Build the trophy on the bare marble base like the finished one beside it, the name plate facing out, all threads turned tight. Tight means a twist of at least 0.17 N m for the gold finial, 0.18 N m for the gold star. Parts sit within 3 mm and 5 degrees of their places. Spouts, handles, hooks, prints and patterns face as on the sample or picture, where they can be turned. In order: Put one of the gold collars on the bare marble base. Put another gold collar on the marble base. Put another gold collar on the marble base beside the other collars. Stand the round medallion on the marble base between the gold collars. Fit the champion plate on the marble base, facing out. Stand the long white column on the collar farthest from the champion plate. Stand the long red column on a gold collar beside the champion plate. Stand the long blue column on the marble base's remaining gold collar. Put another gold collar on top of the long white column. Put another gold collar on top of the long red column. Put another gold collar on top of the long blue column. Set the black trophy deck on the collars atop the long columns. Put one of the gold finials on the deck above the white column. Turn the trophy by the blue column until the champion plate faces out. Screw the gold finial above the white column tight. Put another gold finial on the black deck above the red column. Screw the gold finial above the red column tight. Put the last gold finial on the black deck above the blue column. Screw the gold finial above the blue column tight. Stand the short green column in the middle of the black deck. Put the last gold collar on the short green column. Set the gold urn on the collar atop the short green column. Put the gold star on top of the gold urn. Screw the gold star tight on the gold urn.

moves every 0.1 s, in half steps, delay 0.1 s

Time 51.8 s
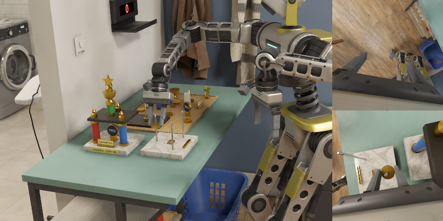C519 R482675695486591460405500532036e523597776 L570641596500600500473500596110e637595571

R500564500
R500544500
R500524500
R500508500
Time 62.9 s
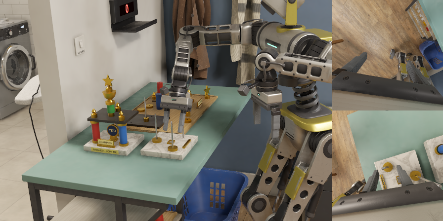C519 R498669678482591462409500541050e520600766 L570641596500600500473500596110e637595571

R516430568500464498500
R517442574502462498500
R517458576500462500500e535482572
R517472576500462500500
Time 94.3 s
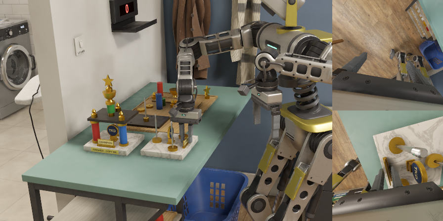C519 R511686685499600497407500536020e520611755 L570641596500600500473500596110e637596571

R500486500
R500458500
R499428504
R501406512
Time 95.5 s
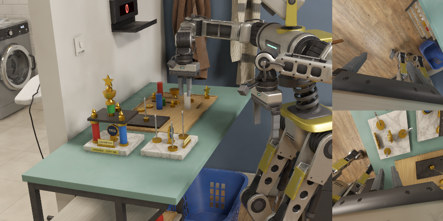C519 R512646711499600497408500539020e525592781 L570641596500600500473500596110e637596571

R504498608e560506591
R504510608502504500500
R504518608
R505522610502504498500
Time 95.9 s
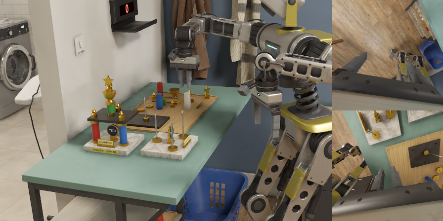C519 R513646735499600498409500541020e538593801 L570641596500600500473500596110e637596571

R505522610502504498524
R504522608502504500500
R504522608
R504522608502504500500
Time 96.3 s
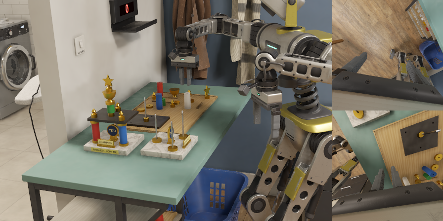C519 R514651759499600498410500544020e556597816 L570641596500600500473500596110e637596571

R504522608
R504522608502504500500
R504522608502504500500
R504520608502504500500
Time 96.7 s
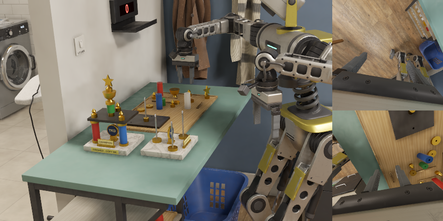C519 R515655782500600499411500546044e573599823 L570641596500600500473500596110e637596571

R504528598
R503542577502502500500
R501550551
R500544525
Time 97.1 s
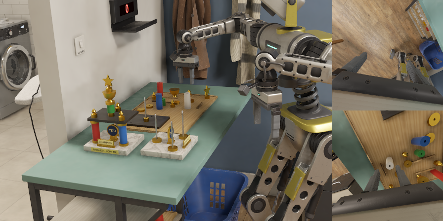C519 R516663801500600500412500548044e583599825 L570641596500600500473500596110e637596571

R499536506e500506500 Le500498500
R500526500
R500516500
hold
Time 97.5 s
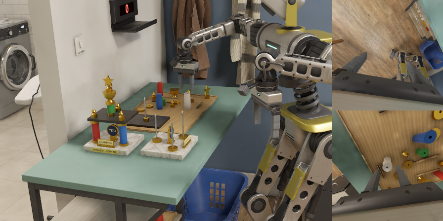C519 R516670803500600500412500548044e583599825 L570641596500600500473500596110e637596571

hold
hold
R500520498
R500540498
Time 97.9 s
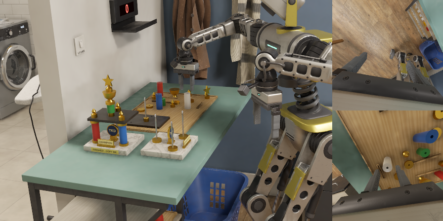C519 R516671803500600500412500548044e583599825 L570641596500600500473500596110e637596571

R500546500
R500542500
R500532500
R500522500
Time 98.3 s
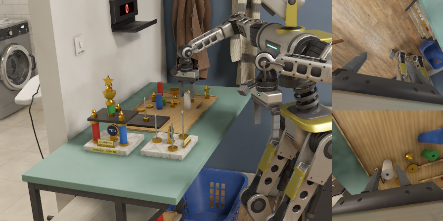C519 R516680803500600500412500548044e580599825 L570641596500600500473500596110e637596571

R500510500
hold
hold
R500500500500500500460
R500500500500500500460
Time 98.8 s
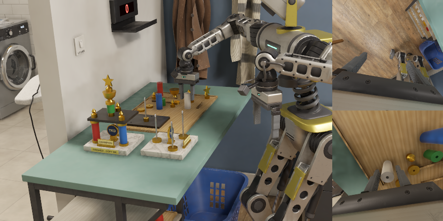C519 R516682803500600500412500548044e579599824 L570641596500600500473500596110e637596571

R500500500500500500460
hold
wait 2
R500474498
R499446494
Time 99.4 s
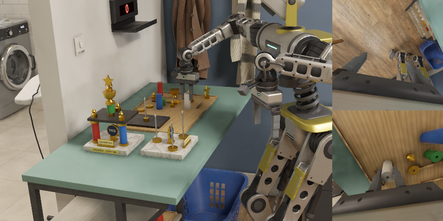C519 R516682803500600500412500548029e579599824 L570641596500600500473500596110e637596571

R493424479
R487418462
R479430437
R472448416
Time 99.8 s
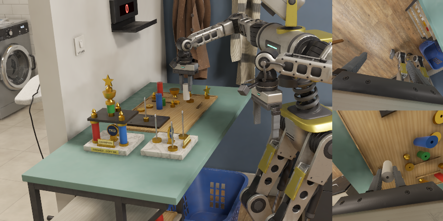C519 R515668799500600500412500548029e580599825 L570641596500600500473500596110e637596571

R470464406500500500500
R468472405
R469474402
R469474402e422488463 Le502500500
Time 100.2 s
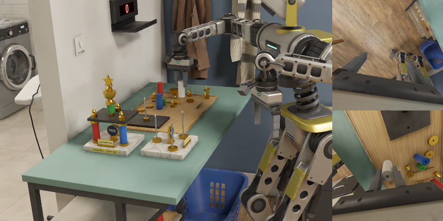C519 R508659780500600500412500548029e567599821 L570641596500600500473500596110e637596571

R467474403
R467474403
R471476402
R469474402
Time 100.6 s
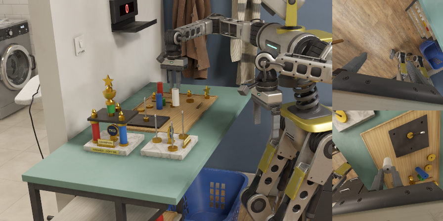C519 R502653758500600500412500548004e550596812 L570641596500600500473500596110e637596571

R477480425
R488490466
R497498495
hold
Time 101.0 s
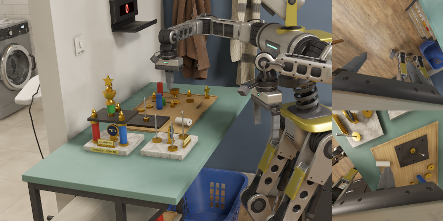C519 R497649743500600501412500548000e538594802 L570641596500600500473500596110e637596571

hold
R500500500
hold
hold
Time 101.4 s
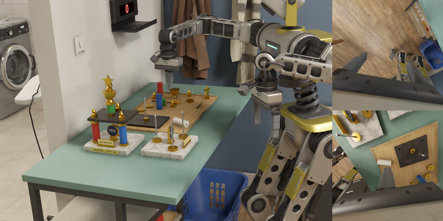C519 R497649743500600500412500548000e539594802 L570641596500600500473500596110e637596571

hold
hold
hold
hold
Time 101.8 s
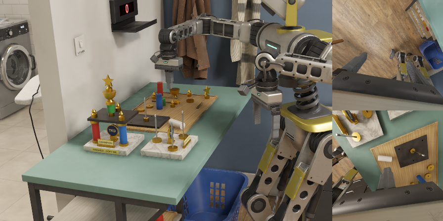C519 R497649743500600500412500548000e539594802 L570641596500600500473500596110e637596571

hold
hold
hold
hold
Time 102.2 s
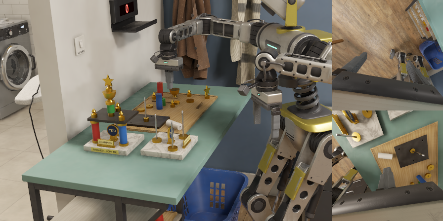C519 R497649743500600500412500548000e539594802 L570641596500600500473500596110e637596571

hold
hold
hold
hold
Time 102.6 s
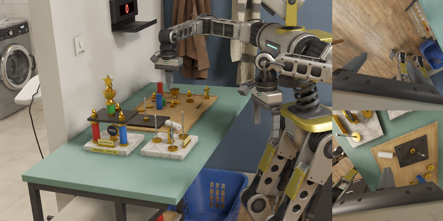C519 R497649743500600500412500548000e539594802 L570641596500600500473500596110e637596571

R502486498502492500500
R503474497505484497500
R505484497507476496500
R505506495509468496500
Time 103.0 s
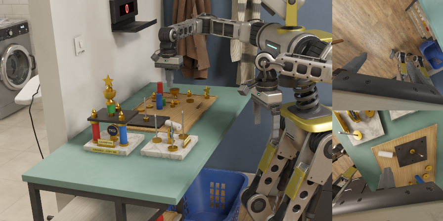C519 R497646743501600502410500543000e538593801 L570641596500600500473500596110e637596571

R507520494511464495500
R505526497512464497500
R505528497510464500500
R505530495510466500500
